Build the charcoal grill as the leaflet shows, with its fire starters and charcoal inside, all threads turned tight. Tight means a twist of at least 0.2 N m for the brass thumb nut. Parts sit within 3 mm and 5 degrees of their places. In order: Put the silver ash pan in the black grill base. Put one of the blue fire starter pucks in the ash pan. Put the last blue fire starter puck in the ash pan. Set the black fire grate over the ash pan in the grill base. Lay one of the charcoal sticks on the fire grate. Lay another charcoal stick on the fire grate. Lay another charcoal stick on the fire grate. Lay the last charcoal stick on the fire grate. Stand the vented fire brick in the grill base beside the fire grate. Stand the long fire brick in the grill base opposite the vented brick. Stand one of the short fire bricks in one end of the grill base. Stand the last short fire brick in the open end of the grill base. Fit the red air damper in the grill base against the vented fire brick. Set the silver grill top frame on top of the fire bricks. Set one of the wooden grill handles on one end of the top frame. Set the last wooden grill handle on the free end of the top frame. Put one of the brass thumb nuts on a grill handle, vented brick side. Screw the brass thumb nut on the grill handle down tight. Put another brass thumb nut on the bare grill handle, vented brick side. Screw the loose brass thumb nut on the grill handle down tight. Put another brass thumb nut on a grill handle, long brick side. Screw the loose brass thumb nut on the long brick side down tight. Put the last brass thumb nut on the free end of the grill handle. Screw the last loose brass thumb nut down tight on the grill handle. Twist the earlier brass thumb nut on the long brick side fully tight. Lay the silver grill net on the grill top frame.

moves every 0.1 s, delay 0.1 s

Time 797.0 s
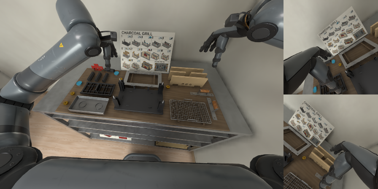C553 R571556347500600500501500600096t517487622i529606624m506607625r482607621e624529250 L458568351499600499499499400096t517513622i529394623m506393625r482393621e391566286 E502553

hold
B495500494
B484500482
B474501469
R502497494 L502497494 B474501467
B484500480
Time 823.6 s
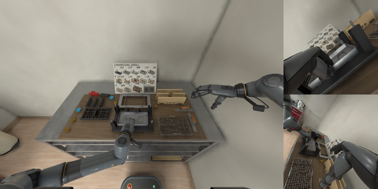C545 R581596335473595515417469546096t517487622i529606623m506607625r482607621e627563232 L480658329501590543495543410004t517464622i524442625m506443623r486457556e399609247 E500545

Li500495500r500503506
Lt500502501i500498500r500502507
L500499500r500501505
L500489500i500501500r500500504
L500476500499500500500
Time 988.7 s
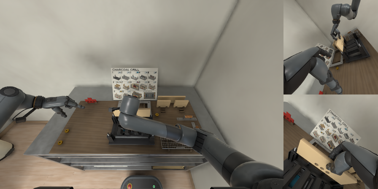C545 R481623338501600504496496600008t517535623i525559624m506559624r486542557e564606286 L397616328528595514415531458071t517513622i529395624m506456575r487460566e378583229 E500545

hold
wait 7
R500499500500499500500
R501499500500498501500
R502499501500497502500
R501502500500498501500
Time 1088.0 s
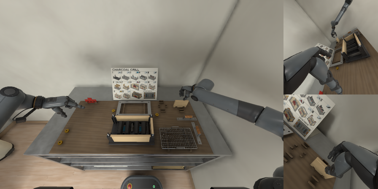C545 R581637382499600501489499599026t517526623i525568625m506568624r487540567e615569275 L397616328528595514415531458071t517513622i529395624m506456575r487460566e377583229 E500545

R502512501501506499500
hold
hold
hold
hold
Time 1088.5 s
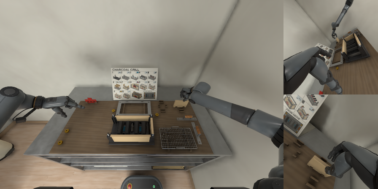C545 R582641382500600501497499600026t517526623i525568625m506568624r487540567e614571275 L397616328528595514415531458071t517513622i529395624m506456575r487460566e377583229 E500545

hold
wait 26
R500508501500501501500
R500516501
R500520500
R500518500
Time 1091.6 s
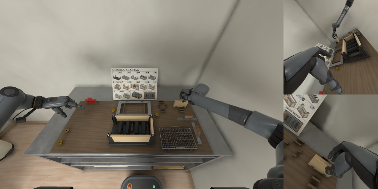C545 R582646383500600501498499600026t517526623i525568625m506568624r487540567e613574276 L397616328528595514415531458071t517513622i529395624m506456575r487460566e377583229 E500545

R500513499
R500508499
hold
hold
hold
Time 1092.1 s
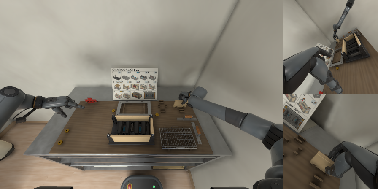C545 R582650383500600501498499600026t517526623i525568625m506568624r487540567e612576276 L397616328528595514415531458071t517513622i529395624m506456575r487460566e377583229 E500545

Rt500504500i500495500m500495500
hold
Rt500504500i500495500m500495500
Rt500503500i500495500m500495500
Rt500503500i500495500m500495500
Rt500503500i500495500m500495500
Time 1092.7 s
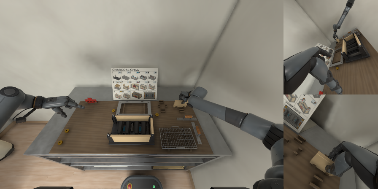C545 R582650383500600501498499600013t517531623i525561625m506560625r487540567e612576276 L397616328528595514415531458071t517513622i529395624m506456575r487460566e377583229 E500545

Rt500503500i499495500m500495500
R500500500t500505499i500497499m500497499
Rt502519494i499491497m500492496r500500498
Rt504531486i499486493m500487492r500500497
Rt505534484i499484492m500485491
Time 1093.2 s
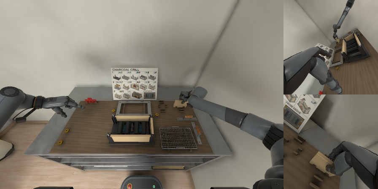C545 R582650383500600501498499600008t517533623i524558625m506558624r487540565e612576276 L397616328528595514415531458071t517513622i529395624m506456575r487460566e377583229 E500545

Rt505534484i499482492m500483491r500500497
Rt505532485r500500497
hold
Rr500500497
hold
hold
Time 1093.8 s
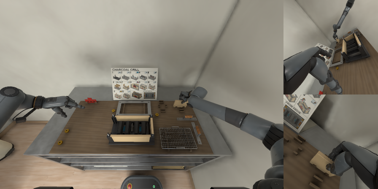C545 R582650383500600501498499600008t517534623i525558624m506558624r487540560e612576276 L397616328528595514415531458071t517513622i529395624m506456575r487460566e377583229 E500545

R500492500r500501498
R500480500
R500468500
R499462500r500501498
R497459498500497500500
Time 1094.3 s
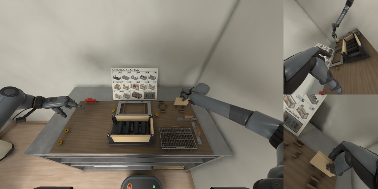C545 R582637383500600501498499600008t517534623i525558624m506558624r487542557e615571275 L397616328528595514415531458071t517513622i529395624m506456575r487460566e377583229 E500545

R492455497500491500500e508473498
R480461492500486500500e507474497
R464472485499484500500
R453484479499483500500
R450490478500484500500
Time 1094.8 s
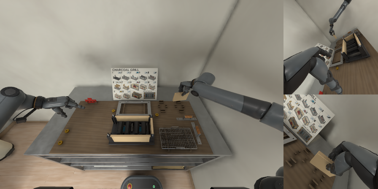C545 R568622376500600501474499597008t517534623i525558624m506558624r486542556e618561274 L397616328528595514415531458071t517513622i529395624m506456575r487460566e377583229 E500545

R449494478500485500500
R448495478500485500500
R448495478499485500500
R448494478499485501500
R449494478500485501500e492501513
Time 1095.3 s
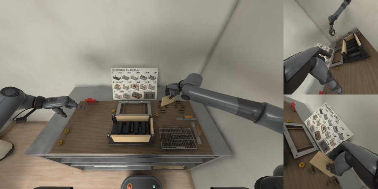C545 R540619364500600501448499586008t517534623i525558624m506558624r486542556e615563277 L397616328528595514415531458071t517513622i529395624m506456575r487460566e377583229 E500545

R449494478500485500500e490503515
R449494478500485500500e487506517
R448495477500485501500
R448495477500484501500
R449494478499485500500
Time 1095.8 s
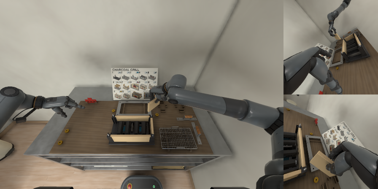C545 R513617351499600501426499568008t517534623i525558624m506558624r486542556e608566286 L397616328528595514415531458071t517513622i529395624m506456575r487460566e377583229 E500545

R449494478500485500500
R449495478500485500500
R449494478500485500500
R449494478500485500500e469501523
R449495478500485501500
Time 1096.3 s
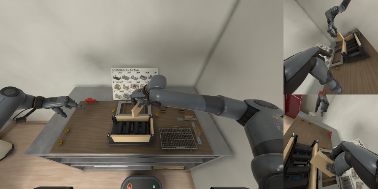C545 R483614338500600501409500542008t517534623i525558624m506558624r486542556e593570298 L397616328528595514415531458071t517513622i529395624m506456575r487460566e377583229 E500545

R449494478500485501500
R448494477500485500500
R448494477500485500500
R451499478500484500500
R453505480500483501500
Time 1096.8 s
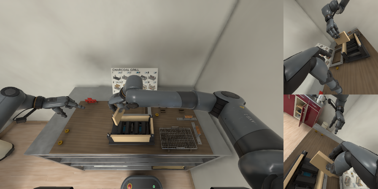C545 R458612327500600501401500517008t517534623i525558624m506558624r486542556e571570307 L397616328528595514415531458071t517513622i529395624m506456575r487460566e378583229 E500545

R464514484500485501500
R481523491500488501500
R494521497500493501500
R500510499500497500500
hold
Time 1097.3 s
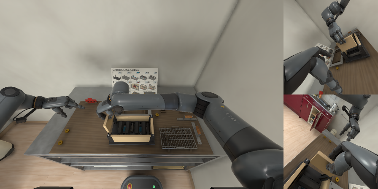C545 R448621322500600500400500499008t517534623i525558624m506558624r486542556e561573308 L397616328528595514415531458071t517513622i529395624m506456575r487460566e378583229 E500545

hold
hold
hold
hold
hold
hold
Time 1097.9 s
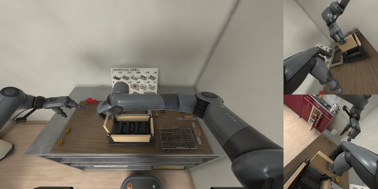C545 R448620322500600500400500499008t517534623i525558624m506558624r486542556e561573308 L397616328528595514415531458071t517513622i529395624m506456575r487460566e378583229 E500545

R500500500
hold
hold
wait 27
R501500500500500501500
R501502500500498502500
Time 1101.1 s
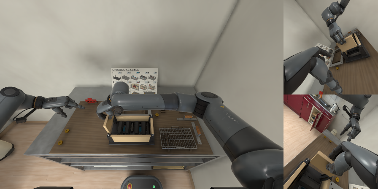C545 R448621322499600500400499499008t517534623i525558624m506558624r486542556e561573308 L397616328528595514415531458071t517513622i529395624m506456575r487460566e378583229 E500545

R501504500499497502500
R501505500499497501500
R501505500
R500505500
R500505500
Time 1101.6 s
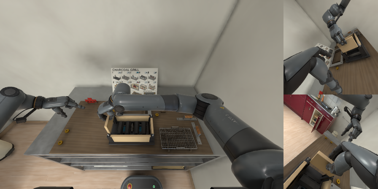C545 R448624322498600499400498495008t517534623i525558624m506558624r486542556e561575308 L397616328528595514415531458071t517513622i529395624m506456575r487460566e378583229 E500545

R500505500
R500504499
R500504499
R501504500
R501503500
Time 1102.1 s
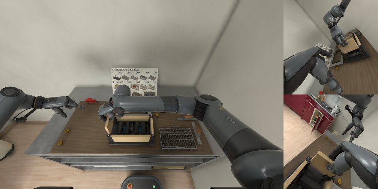C545 R448626322498600499400497495008t517534623i525558624m506558624r486542556e561576307 L397616328528595514415531458071t517513622i529395624m506456575r487460566e378583229 E500545

hold
hold
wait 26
R500509500
R500518500e499505498
R500523499e499508497
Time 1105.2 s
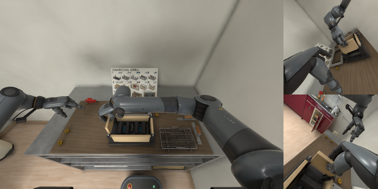C545 R448629322498600499400498495008t517534623i525558624m506558624r486542556e561577307 L397616328528595514415531458071t517513622i529395624m506456575r487460566e378583229 E500545

R500524500e498509497
R500525499501501500500
R500524500
R500520499
R500514500
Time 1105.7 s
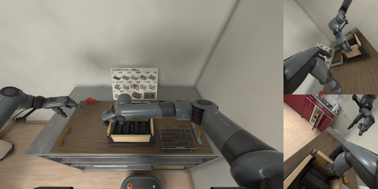C545 R448642322498600500400498496008t517534623i525558624m506558624r486542556e560582305 L397616328528595514415531458071t517513622i529395624m506456575r487460566e378583229 E500545

R500509499
R500505500
R500502500
hold
hold
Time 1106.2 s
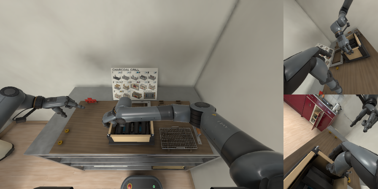C545 R448645322497600500400498496008t517534623i524558624m506558624r486542556e559583304 L397616328528595514415531458071t517513622i529395624m506456575r487460566e377583229 E500545

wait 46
R500500500
hold
hold
hold
hold
hold
hold
hold
Rt504529488i499483493m500485492r500501500 L500494500499494498500
Rt502514496i499492498m500493497 L499488501499488497500
Rt500499500i500501500m500500501r500499500 L499486502498485496500
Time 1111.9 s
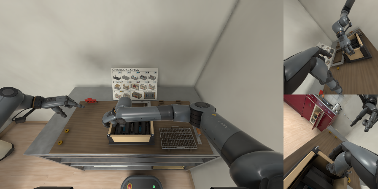C545 R448645322498600500400498496009t517533623i525558625m506558625r486543556e559583304 L397613329529594516421533449071t517513622i529395624m506456575r487460566e378583226 E500545

Rm500501500r500499500 L499488503498483495500t500495501i499506501
Rt500499500i500502500m500502500 L498491505498481494500t500490502i499512501
Rt500499499i500502499m500502499 L497494507498481494500t500485502i499514501
Rt500497500i500504500m500504500 L497497510498481495500i499512500
Rt500494500i501506500m500507500r500499504 L497501512498482495500t500493500i499511500e500496491
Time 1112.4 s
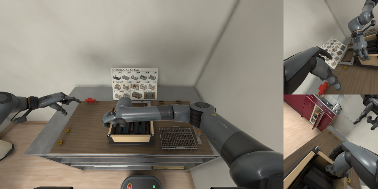C545 R448645322498600500400498496015t517530623i525561624m506561624r487542556e559583304 L396609332532592522444537426050t517499625i527410625m506456575r487460566e379583219 E500545

Rt500496500r500498506 L496504513498482495500i499511500
Rt500498500m500503500r500498506 L495507515498481495500t500498498i500504500
Rr500499506 L496509516498481495500t500492499i500505500
R500497500 L496510516498481494500t500489500
R502487501t500501501r500501503 L495510516498481495500t500498500i500505499
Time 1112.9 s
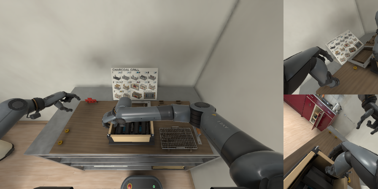C545 R448645322498600500400498496024t517526623i525566625m506566625r487540565e559583304 L393613340532590529476537410035t517490624i526421625m506456575r487460566e378580217 E500545

R506475504500499500500 L495509517498481495500t500501500i500501500
R518469511 L496509517498482495500t500498500
R530470518r500500501 L497509517498482495500
R539478524 L497510517498481495500t500496500
R543486526499499499500 L498510517498481495500t500497500i500504500
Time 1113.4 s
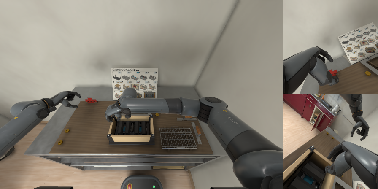C545 R459631329497600501400497495023t517527624i525567625m506566625r487540567e570576306 L390618350530589536512534407031t517487624i526422625m506456575r487460566e379584220 E500545

R545490527 L497510517498481495500t500499500i500500499
R545490528500499499500 L496510517498481495500i500499500
R545491528 L496510517498481495500
R545491528500499499500 L497510517498481495500
R545491527 L497510518497481495500
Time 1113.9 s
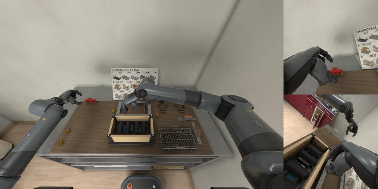C545 R483626344498600500400498493023t517527624i525567625m506566625r487540567e584571303 L388623359525587542547528416030t517486624i526422625m506456575r487460566e391604229 E500545

R545490527e518489494 L496509518497482496500
R545491528499499499500e514490495 L496509517498482496500
R545490528e511491496 L496510517498481495500
R545491527 L496510517498481495500
R545490527 L497509518498481495500
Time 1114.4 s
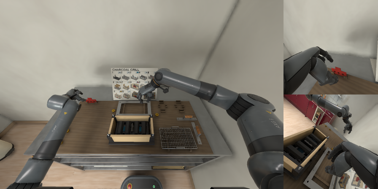C545 R507620360499600500400499492023t517527624i525567625m506566625r487540567e592566300 L385629368518587546575518436030t517486624i526422625m506456575r487460566e404613243 E500545

R545491527500499499500 L497509518497481495500e518505528
R545491528 L496509517497482495500
R544490528 L495509517498482496500
R544491527 L496510517498481495500
R543498526500499499500 L496509518497481495500
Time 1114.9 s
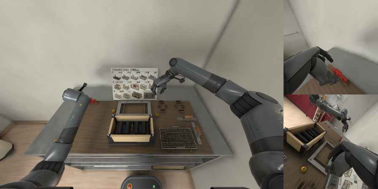C545 R533615376499600500400499491023t517527624i525567625m506566625r487540567e592564300 L382634378509588547595507469030t517486624i526422625m506456575r487460566e413614259 E500545

R539507524 L496509518497482495500
R526517516500499499500e486500509 L496509517498482495500
R512522508 L496510516498481495500
R503515502 L497512513497481495500
R500506500 L498513509497482495500
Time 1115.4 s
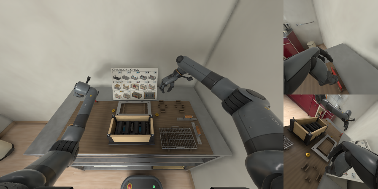C545 R543622382500600500401500490023t517527624i525567625m506566625r487540567e586565303 L380640386503589545600497500030t517486624i526422625m506456575r487460566e421608276 E500545

L499513505498485496500
R500499499500500500500 L499511502499488497500
R500499499 L500507501499493499500
hold
R500500500 L500500499500500500500
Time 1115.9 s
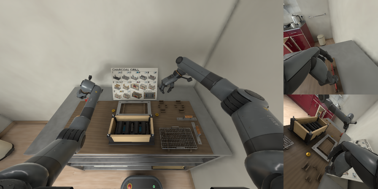C545 R543622382500600500401500490023t517527624i525567625m506566625r487540567e586565303 L379644387498590543598493518030t517486624i526422625m506456575r487460566e425604284 E500545

hold
hold
hold
L500500501e489497498
Le480495497
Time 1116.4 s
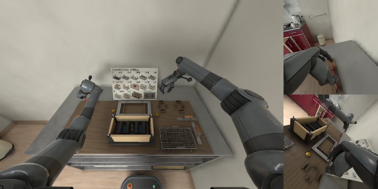C545 R543622382500600500401500490023t517527624i525567625m506566625r487540567e586565303 L379644388499590543598493517030t517486624i526422625m506456575r487460566e423604283 E500545

Le477493496
L499500499e478492496
Le479490497
Le479489498
Le482489499
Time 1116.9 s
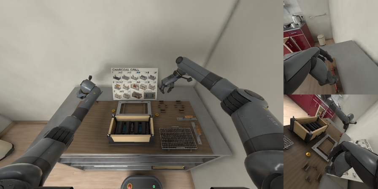C545 R543622382500600500401500490023t517527624i525567625m506566625r487540567e586565303 L379644388498590543598493518030t517486624i526422625m506456575r487460566e412599281 E500545

L500500499
hold
hold
hold
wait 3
L500508498500498500500
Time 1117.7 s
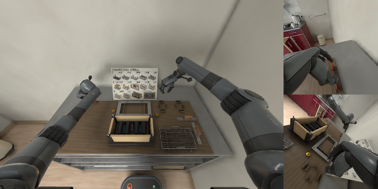C545 R543622382500600500401500490023t517527624i525567625m506566625r487540567e586565303 L379644387499590543598493517030t517486624i526422625m506456575r487460566e409598281 E500545

L501517497
L501521498500499500500
L501520498500499500500
L500515499
L500509499
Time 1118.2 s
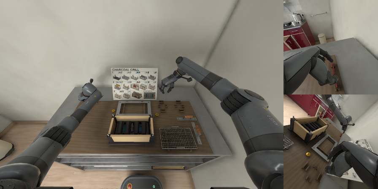C545 R543622382500600500401500490023t517527624i525567625m506566625r487540567e586565303 L380653386498590543598493520030t517486624i526422625m506456575r487460566e412599281 E500545

hold
L501501500
Lt500497500i500503500
L500500500t500495500i500505500
Li500505500
